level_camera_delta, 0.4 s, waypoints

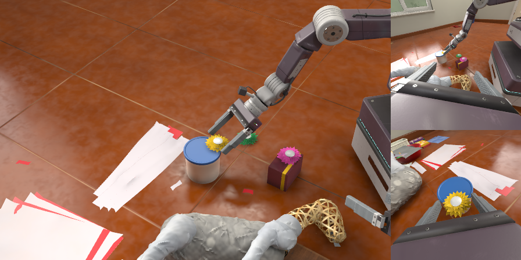R 32 1161 1165, -73 60 -32, -40 0 91, 88. L 375 945 734, -40 38 83, 90 31 29, 110. Camera 1287, -3 69 72, 100 4 0

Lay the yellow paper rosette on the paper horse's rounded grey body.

R500500500500500500494 L500500500500500500500
